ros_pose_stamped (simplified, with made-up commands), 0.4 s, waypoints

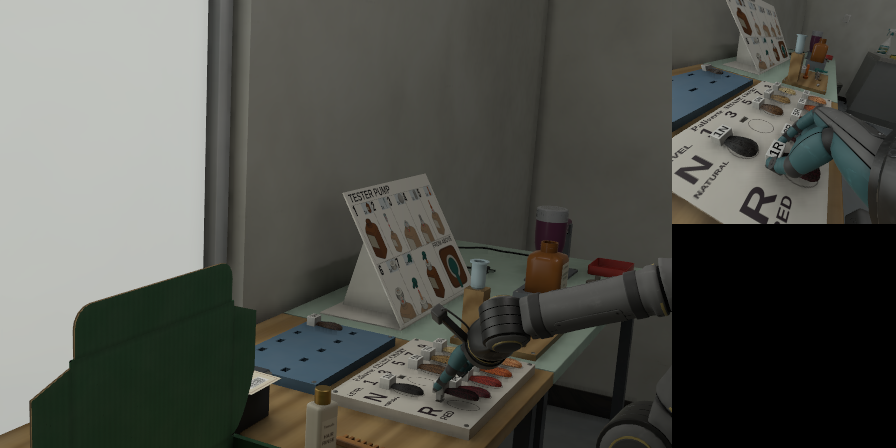R 366 -44 32, 59 -1 -81, -1 -100 0, 12, tips 12 21 105, 13 54 105, 6 38 52. Base. Camera -80 1161 521, 47 -86 -19, -87 -48 5
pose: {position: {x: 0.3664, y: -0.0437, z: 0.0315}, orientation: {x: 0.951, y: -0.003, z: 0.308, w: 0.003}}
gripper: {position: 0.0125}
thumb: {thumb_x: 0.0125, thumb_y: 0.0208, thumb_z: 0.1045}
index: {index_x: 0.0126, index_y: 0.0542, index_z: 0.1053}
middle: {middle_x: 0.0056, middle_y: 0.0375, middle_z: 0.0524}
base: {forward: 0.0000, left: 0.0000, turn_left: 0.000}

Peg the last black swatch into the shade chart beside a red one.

pose: {position: {x: 0.3669, y: -0.0439, z: 0.0204}, orientation: {x: 0.951, y: -0.002, z: 0.310, w: 0.003}}
gripper: {position: 0.0000}
thumb: {thumb_x: 0.0132, thumb_y: 0.0328, thumb_z: 0.1016}
index: {index_x: 0.0148, index_y: 0.0430, index_z: 0.1022}
middle: {middle_x: 0.0055, middle_y: 0.0376, middle_z: 0.0533}
base: {forward: -0.0002, left: 0.0000, turn_left: 0.000}
